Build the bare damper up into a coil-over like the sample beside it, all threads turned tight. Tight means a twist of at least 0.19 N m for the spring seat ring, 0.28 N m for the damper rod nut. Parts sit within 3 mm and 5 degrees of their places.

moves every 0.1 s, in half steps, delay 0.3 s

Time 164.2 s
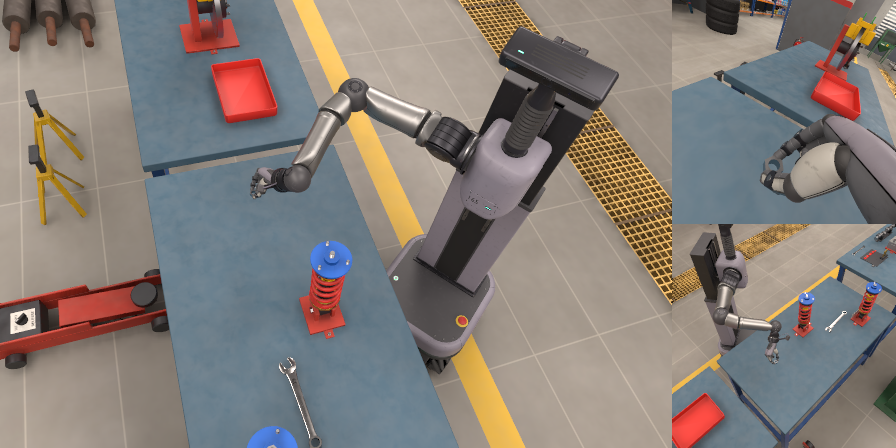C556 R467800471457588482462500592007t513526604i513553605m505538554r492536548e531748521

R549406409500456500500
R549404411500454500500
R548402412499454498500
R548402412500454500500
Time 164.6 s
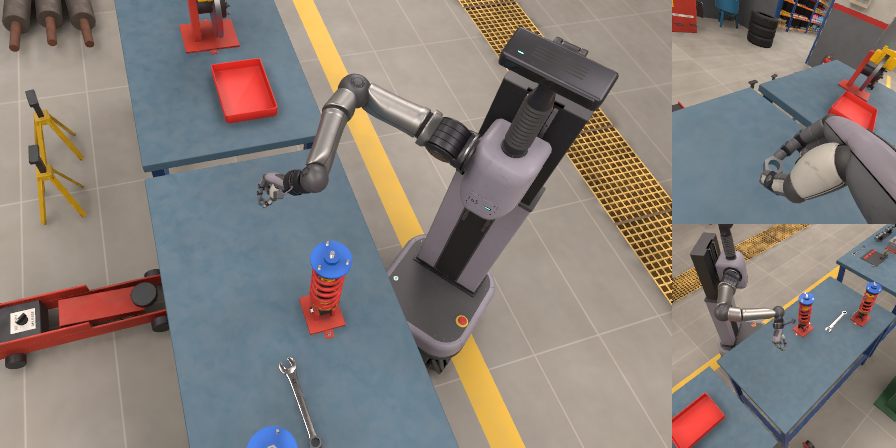C556 R475786455462588473442499581007t513525604i513553605m505537555r492535549e531740518

R548402412500454500500
R550406412500454500500
R554410415499454498500
R557420418499454498500
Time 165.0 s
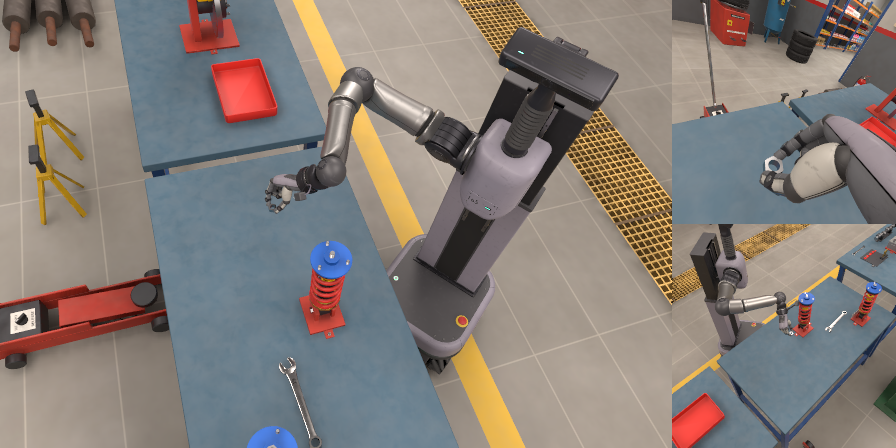C556 R483770440470589464422500563007t513525604i513553605m505537556r492535550e532731514

R564430421498452501500
R568442426498452501500
R575454431498452501500
R578462437500454500500
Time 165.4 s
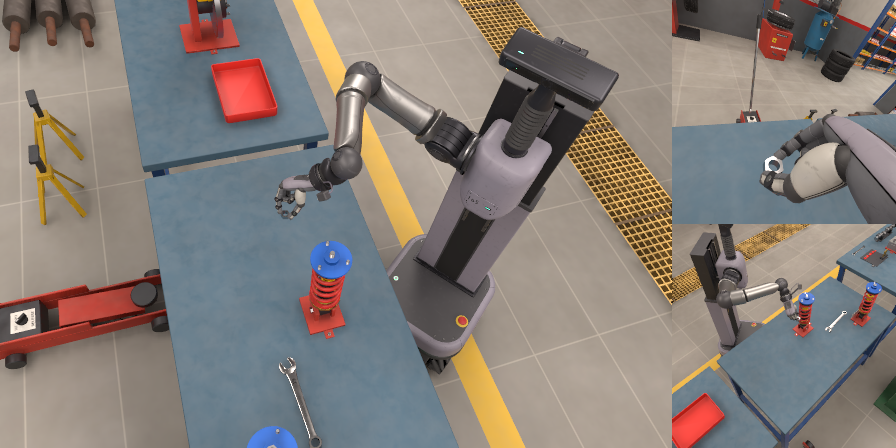C556 R492755426482589458409500540007t513525604i513553605m505537556r492535550e534722509

R576470442500456500500
R569476450500460500500
R559480457500466500500
R545484469500474500500
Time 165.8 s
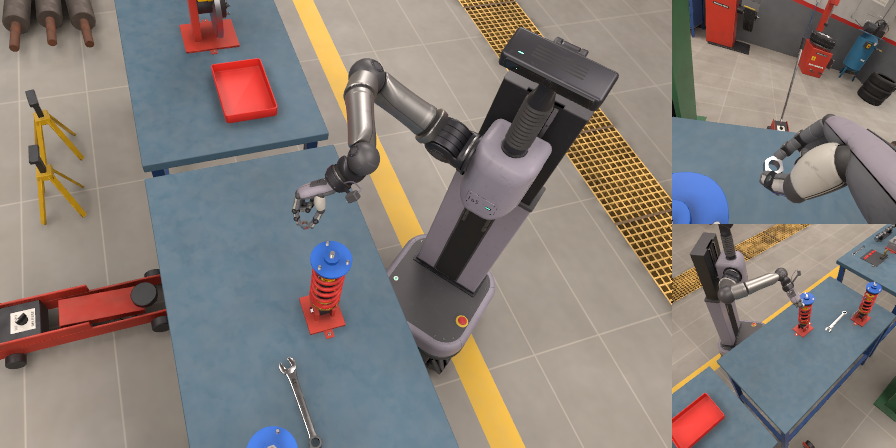C556 R503748415492588454401500517007t513525604i513553605m505537556r492535550e535719507

R531490478500482500500
R520494486
hold
R505498497499498498500
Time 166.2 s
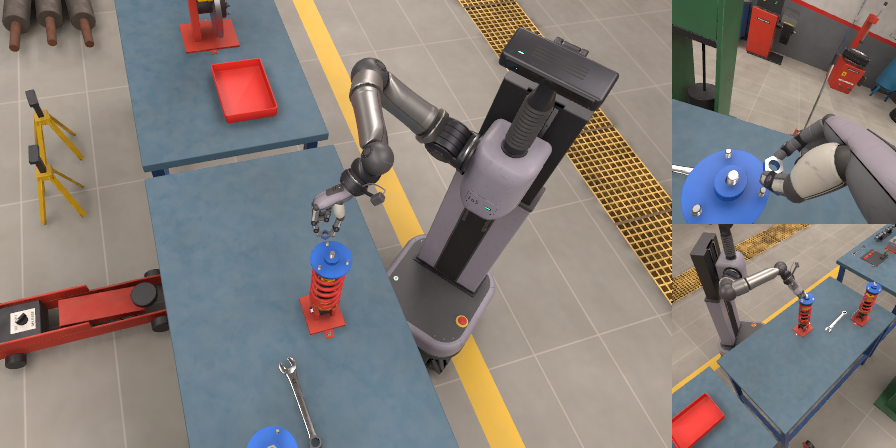C556 R514745407502589454400500495007t513525604i513553605m505537556r492535550e536717504

hold
hold
hold
R504500494
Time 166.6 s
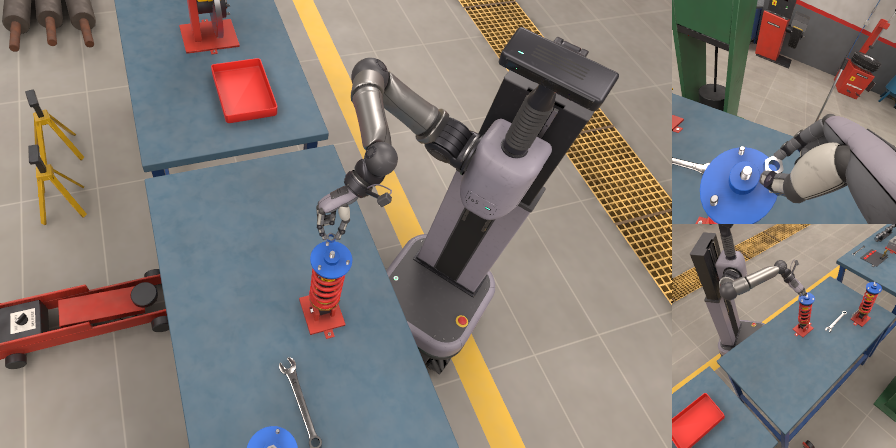C556 R516744406504588454400500492007t513525604i513553605m505537556r492535550e536716504

R505502487
R506508477
R508512471
R508516471
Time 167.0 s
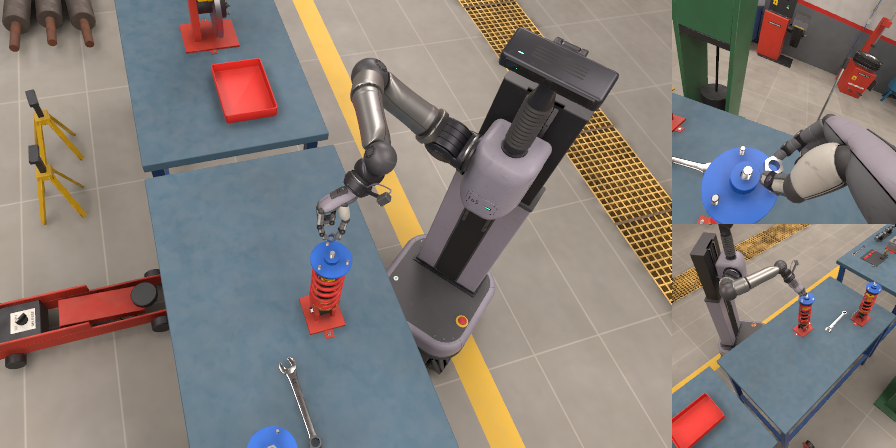C556 R516744405504588453400500492007t513525604i513553605m505537556r492535550e537716503

R508516476
R506514486
R504510494
hold
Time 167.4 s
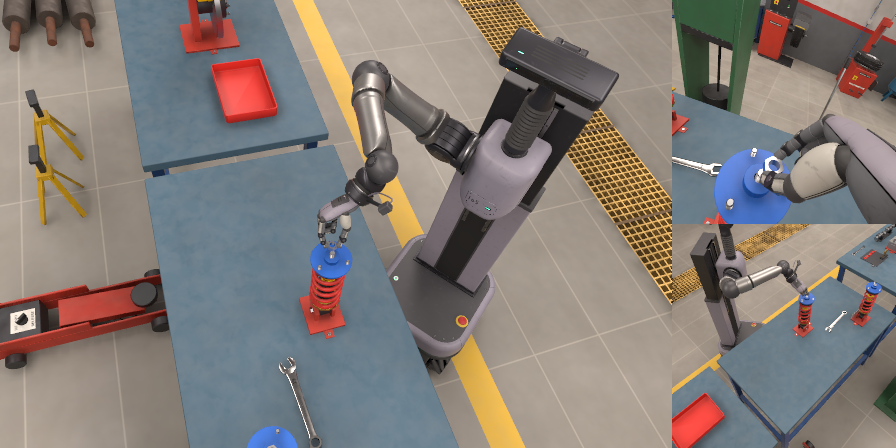C556 R517747401504588453400500492007t513525604i513553605m505537556r492535550e537715500

hold
hold
hold
R503500501
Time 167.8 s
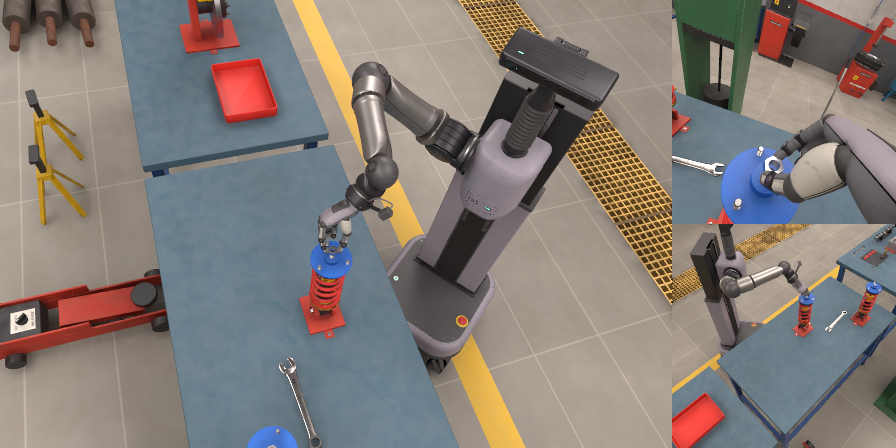C556 R517748400504588453400500492007t513525604i513553605m505537556r492535550e537715498

R503504501
R504508500
R504510498
R502510499
R502510499
R502508499
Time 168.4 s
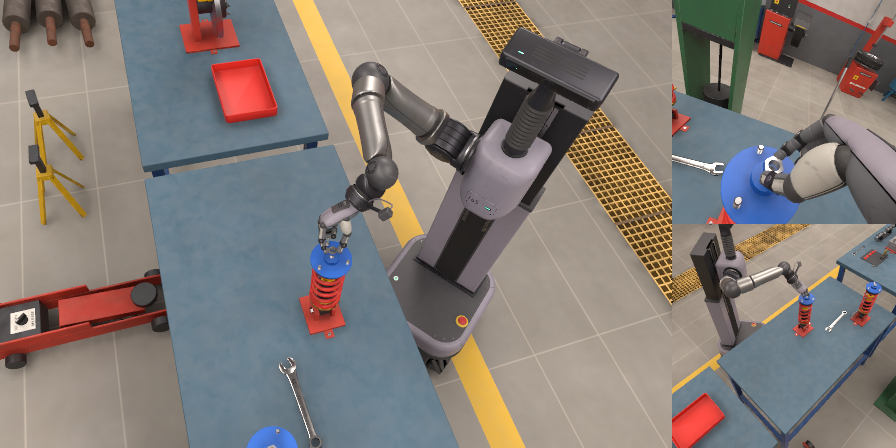C556 R517750400504588453400500492007t513525604i513553605m505537556r492535550e536715498

hold
R502498499t501506499i501494498
hold
Rm500500499r500501499
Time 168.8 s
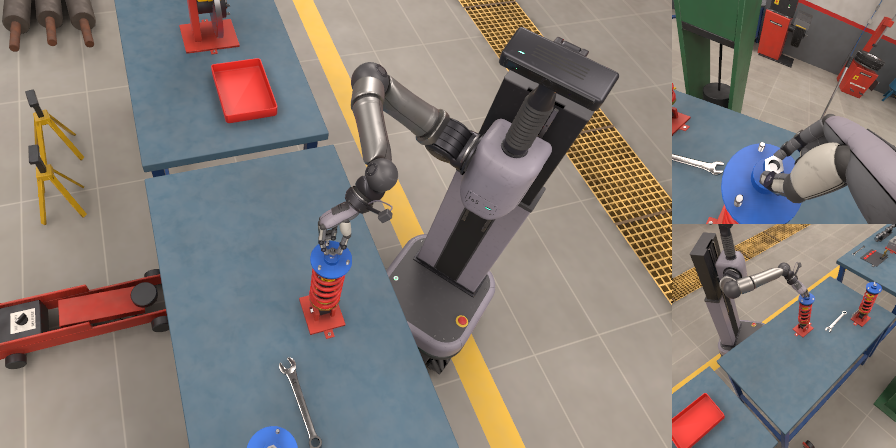C556 R517751400504588453400500492007t513525604i513553605m505537556r492535550e536716498

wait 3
Rt501505499i501495499
Rt500502500i500498500
Rt500499500i500501500
Rt500498500i500502500
Rt500497500i500503500
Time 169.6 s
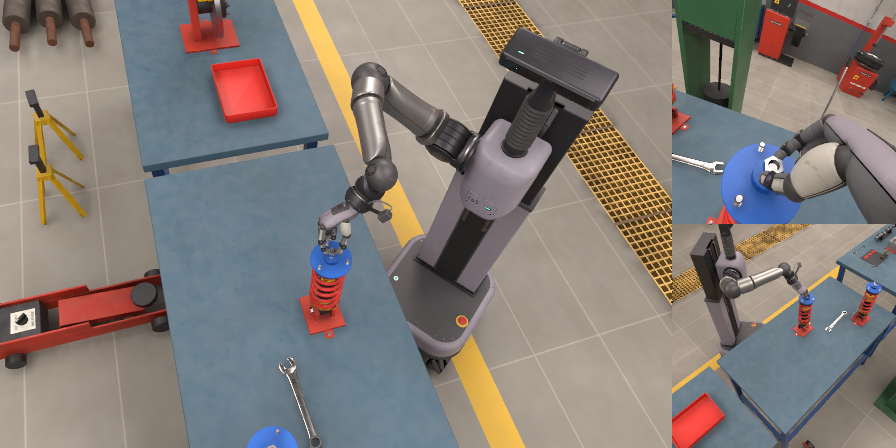C556 R517750400504588453400500492009t513524605i513553605m505537555r492536549e536715498

Rt500496500i500504500
Rm500500501r500499501
Ri500503500m500501503r500499504
Rm500500505
Rm500500505r500499504
Rm500500502r500499503
